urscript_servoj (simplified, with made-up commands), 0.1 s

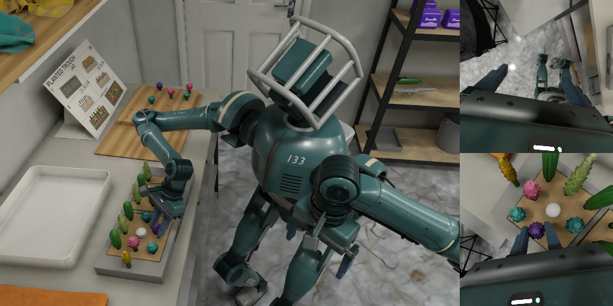R joints 70 54 -75 134 -127 92 -102, 420 -186 89, 47 -3 -88, -5 -100 0, 32. L joints 139 59 -96 111 -52 113 -121, 319 260 352, 0 0 -100, 0 -100 0, 110. Torso joints 363. Base. Camera 727 416 960, -54 -53 -66, -71 70 2
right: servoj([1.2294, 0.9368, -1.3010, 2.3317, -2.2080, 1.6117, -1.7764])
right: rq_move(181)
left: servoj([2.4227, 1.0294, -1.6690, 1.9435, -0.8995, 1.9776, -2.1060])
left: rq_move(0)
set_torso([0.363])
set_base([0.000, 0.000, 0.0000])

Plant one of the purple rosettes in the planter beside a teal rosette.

right: servoj([1.2009, 0.9380, -1.3227, 2.3259, -2.2492, 1.5877, -1.7720])
right: rq_move(255)
set_base([0.000, 0.000, -0.0001])
